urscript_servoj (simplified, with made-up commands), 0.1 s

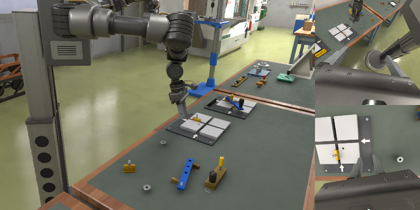R joints 90 20 -119 101 -69 -20 25, 530 -203 104, 23 -15 -96, -55 -83 0, 30. L joints 94 64 -75 107 -72 48 -131, 448 275 410, -15 -76 -63, -98 19 1, 110. Torso joints 875. Base. Camera 202 -1234 610, 18 90 -40, 98 -18 4
right: servoj([1.5632, 0.3407, -2.0697, 1.7614, -1.1986, -0.3574, 0.4392])
right: rq_move(185)
left: servoj([1.6390, 1.1244, -1.3102, 1.8637, -1.2484, 0.8365, -2.2861])
left: rq_move(0)
set_torso([0.875])
set_base([0.000, 0.000, 0.0000])

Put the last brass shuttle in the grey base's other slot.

right: servoj([1.5664, 0.4745, -2.1024, 1.9678, -1.1901, -0.4601, 0.4162])
right: rq_move(175)
left: servoj([1.6395, 1.1242, -1.3093, 1.8658, -1.2481, 0.8351, -2.2834])
set_base([0.000, 0.000, 0.0005])
